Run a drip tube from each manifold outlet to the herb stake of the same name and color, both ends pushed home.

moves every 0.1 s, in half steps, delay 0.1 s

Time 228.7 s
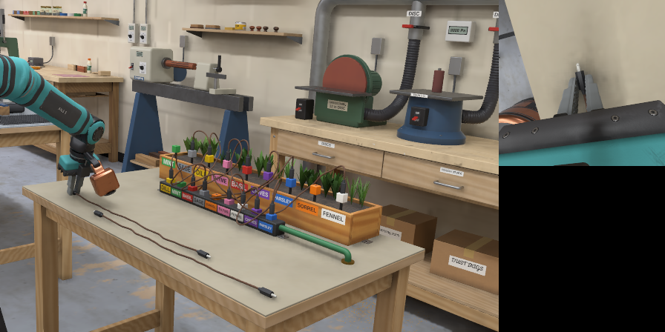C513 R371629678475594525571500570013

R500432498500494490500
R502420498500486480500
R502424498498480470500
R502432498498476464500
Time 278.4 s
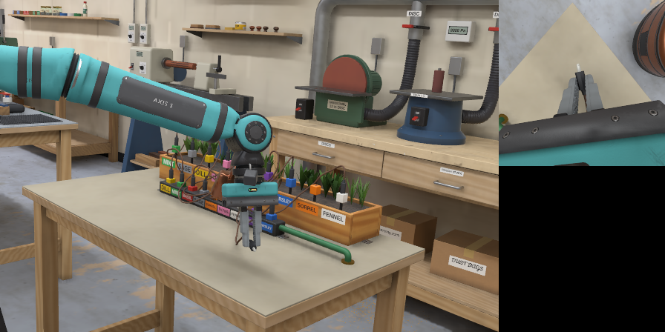C513 R509607534509597479403504475013

R535408578548514499500
R537414584548514499500
R541424590548514499500
R543434597548514499500
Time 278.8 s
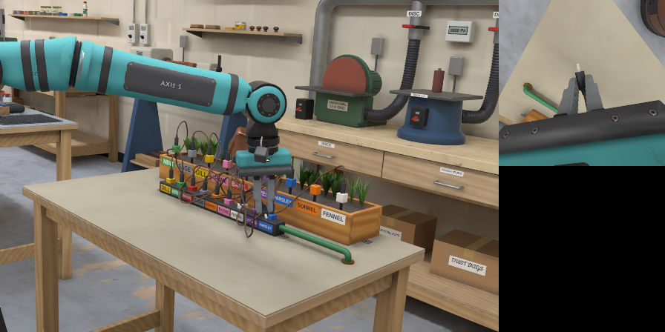C513 R515592547508600505401509485013

R545444603550516497500
R547452607550516497500
R547460609550516497500
R549466609550514499500
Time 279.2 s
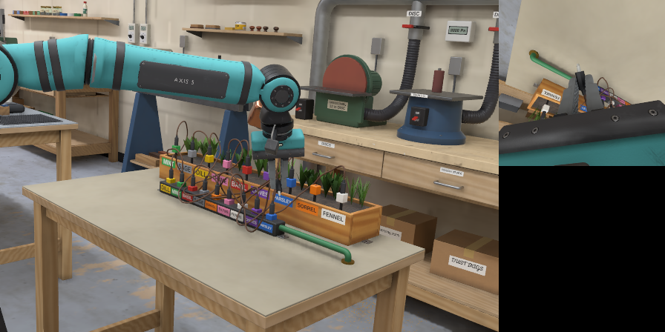C513 R523583564510594531401512497013

R549470611550514499500
R551474611550514499500
R549476613550516499500
R549478613550516499500
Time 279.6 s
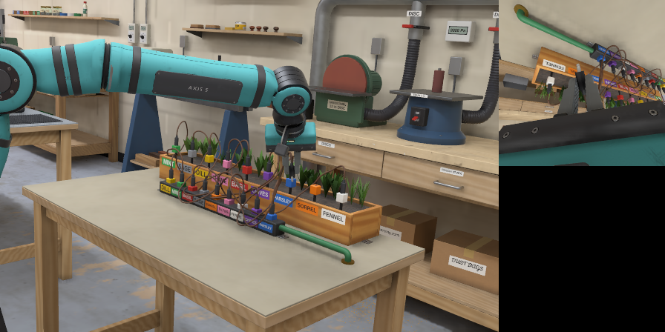C513 R531579582514582555401511508013

R549478613550516497500
R549480611550516497500
R549484613550516497500
R549492611550516499500
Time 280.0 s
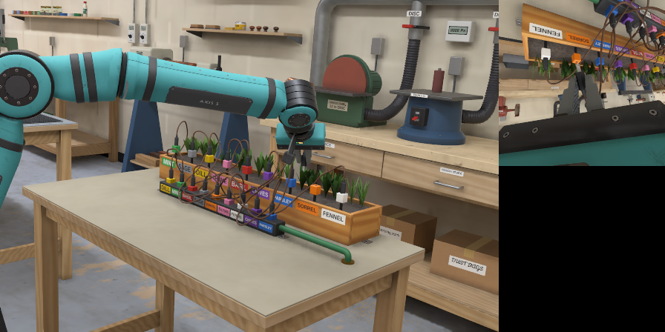C513 R540575600520564574402508520013

R547520605546514499500
R541550596542512499500
R535570588532510500500
R529570580520508500500
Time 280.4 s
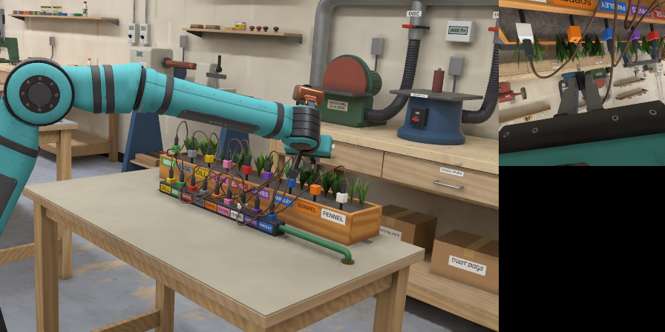C513 R548579618526544586404501528013

R521554568510504498500
R513536554
R506518532
R502506516
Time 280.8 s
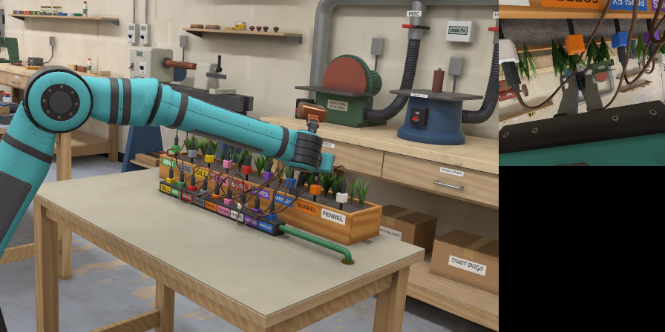C513 R552588629528538588405500530013

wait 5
R496496500
hold
hold
R494502498
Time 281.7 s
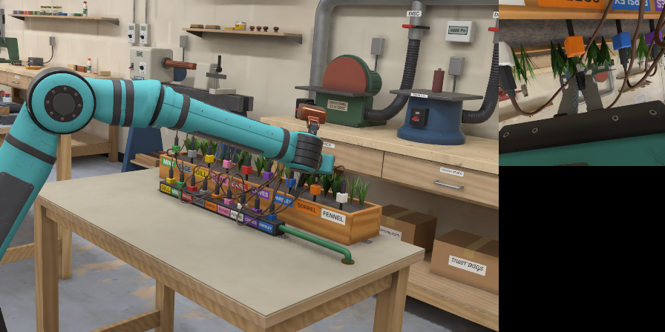C513 R552589630528538588405500530013

R494508498
R496512498
R496514498
R498518500500500502500
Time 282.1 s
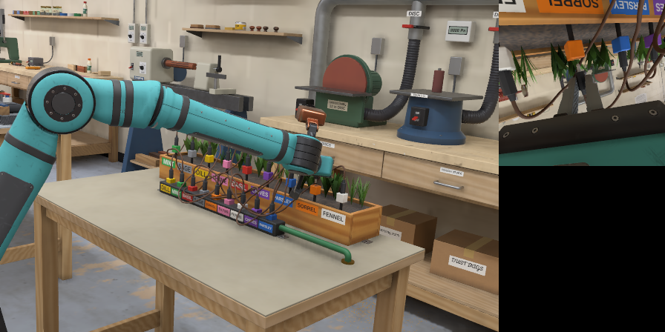C513 R552591630528538588405500530013

R496520500
R498520500
R496522500
R496524500
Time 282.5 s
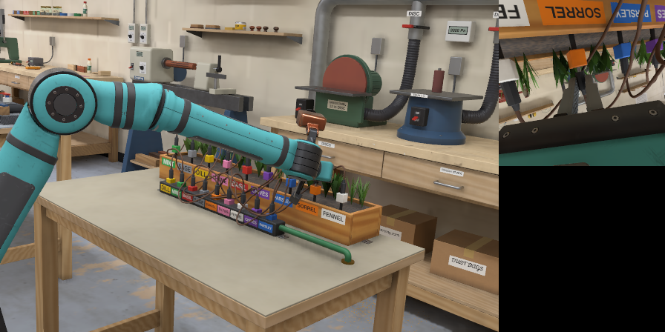C513 R552594630529537588405500531013

R496528500
R496528500
R496522500
R496508500
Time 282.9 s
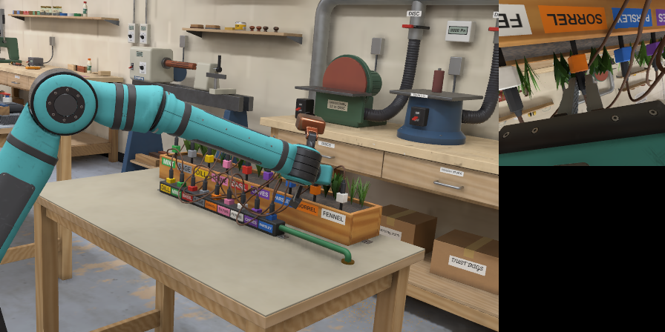C513 R552595630529535589405500531013

R496500500
R496496500
R496492500
hold
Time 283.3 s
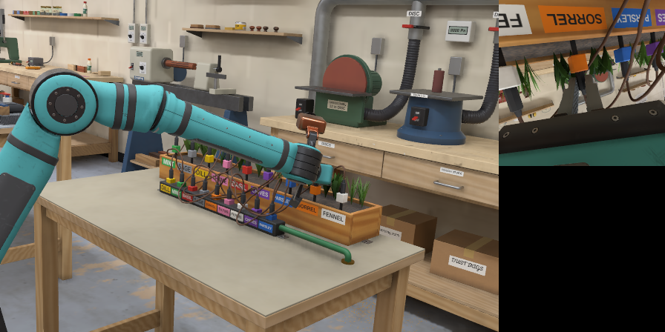C513 R552595630528537589405499531013

R494492500
hold
hold
R496496498
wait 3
R496496498500500500511
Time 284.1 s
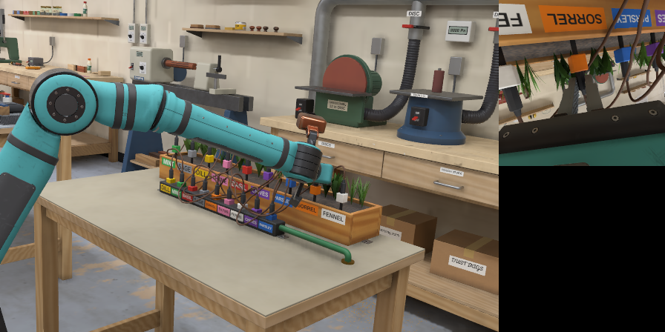C513 R552595630528538588405500531013

hold
hold
R498496500
R496492494
R490482476
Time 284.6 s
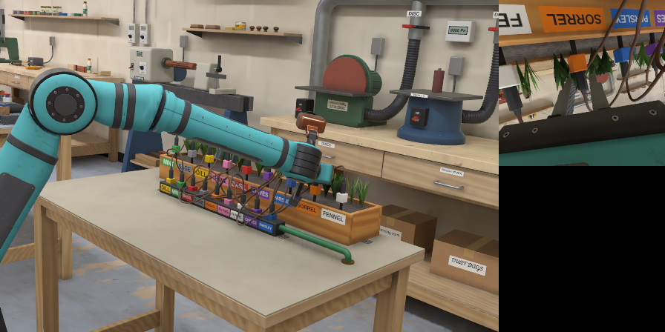C513 R552595630528538588405500531024

R481468454
R475446434
R473426426
R475400430
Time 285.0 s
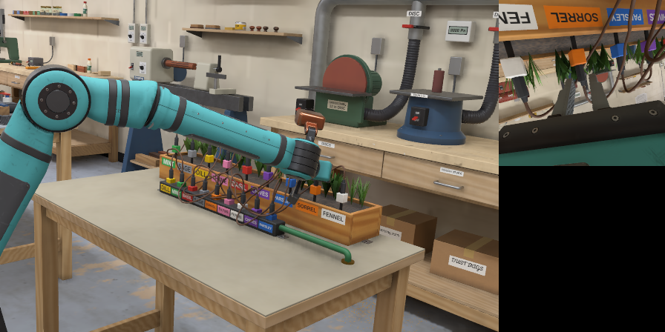C513 R550591624528538588405499531024

R471388440
R455386447498500500500
R431400447496502500500
R407418445492506502500
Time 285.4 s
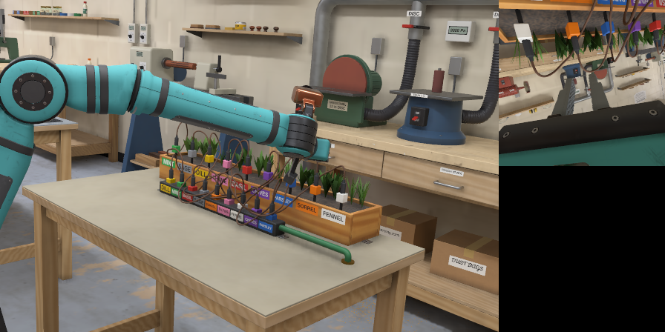C513 R545575613528538588405499531024

R391440443486510506540
R381458443482512508540
R377470443480512508540
R375478444480512508533
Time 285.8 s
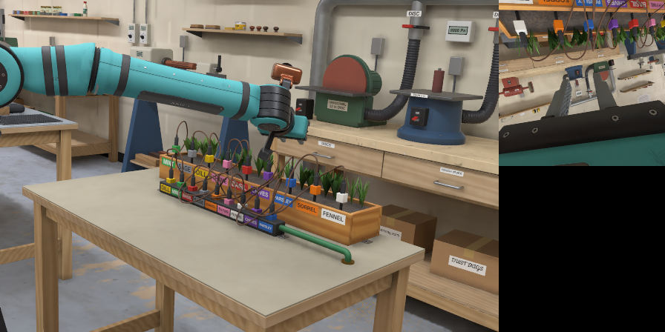C513 R529564604531544584406499535047

R373482442480514508500
R371484442482514508500
R371484442482514508500
R371486444480512508500
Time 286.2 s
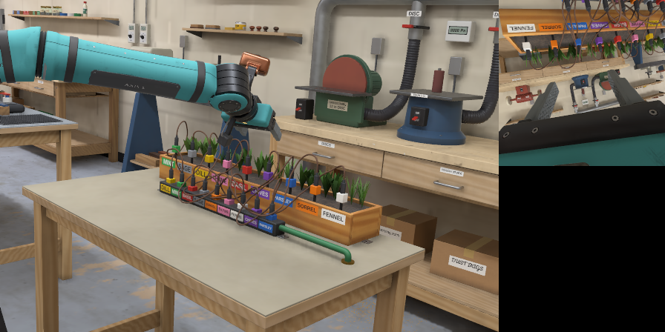C513 R509561595535554576409499542080

R375486446480512508500
R383488447482510508500
R395488453486510506500
R416490461
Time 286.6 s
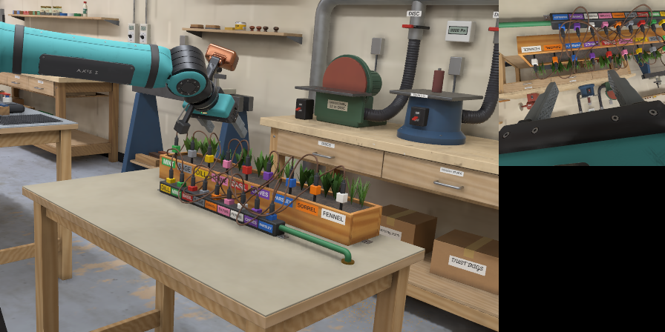C513 R488559586537563568413500549080

R440492473494504502500
R466496484
hold
R494498498
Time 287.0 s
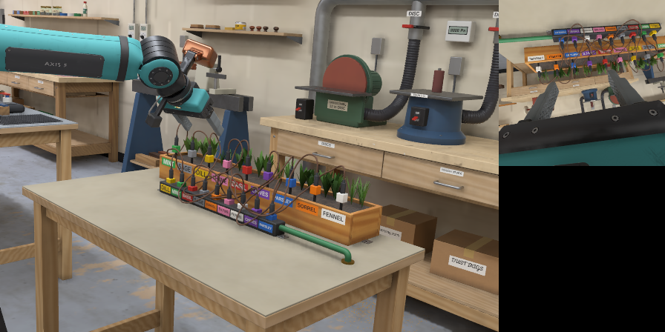C513 R477558580538567564414500551080

hold
hold
hold
hold
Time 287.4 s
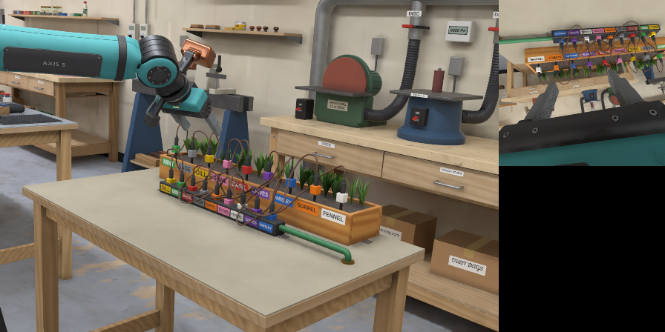C513 R476558580538567564414500551080

hold
hold
hold
hold
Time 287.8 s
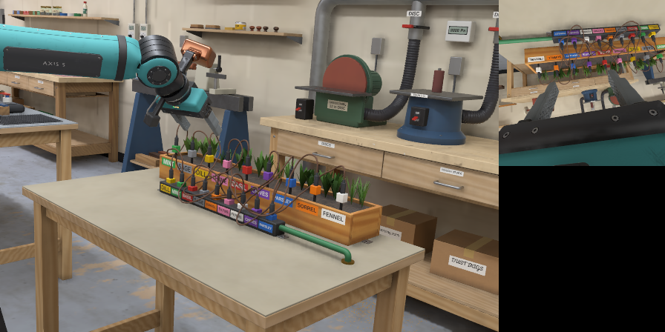C513 R476558580538567564414500551080

done
